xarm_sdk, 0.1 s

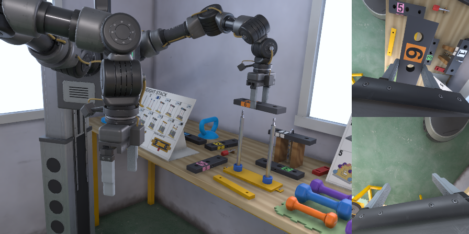R 355 -551 1014, 0 0 -100, 0 100 0, 110. L 633 100 1062, 0 0 -100, 61 79 0, 56. Base. Camera 604 -1134 1308, -22 94 -25, 97 24 3
right.set_servo_cartesian([355.1, -550.5, 1014.3, 180.0, -0.1, -180.0])
right.set_gripper_position(850)
left.set_servo_cartesian([632.9, 100.1, 1061.6, 179.9, 0.1, 142.3])
left.set_gripper_position(432)
base.move(0.0, 0.0, 0.0)

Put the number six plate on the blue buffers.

right.set_servo_cartesian([353.8, -550.1, 1015.2, 180.0, 0.0, -180.0])
left.set_servo_cartesian([632.7, 91.3, 1050.4, 179.9, 0.1, 144.3])
left.set_gripper_position(355)
